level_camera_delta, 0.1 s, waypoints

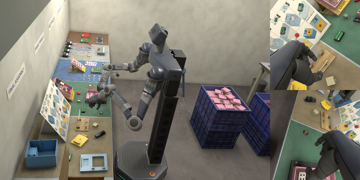R -126 1151 1700, 0 100 0, -22 0 -97, 42, tips 16 8 119, 15 88 125, 6 44 74, -10 40 66, -21 39 60. L -167 1097 1435, 0 100 1, 96 0 -27, 18, tips 15 -24 124, 15 -70 126, 6 -43 74, -10 -40 66, -21 -39 59. Base. Camera 1255, 7 53 84, 99 -13 0

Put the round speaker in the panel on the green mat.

R501508477500457501479t501517487i501485483m500500501r500500500l500500501 L479507412499479500501t500500500i500500500m500500500r500499500l500500500 B500500500
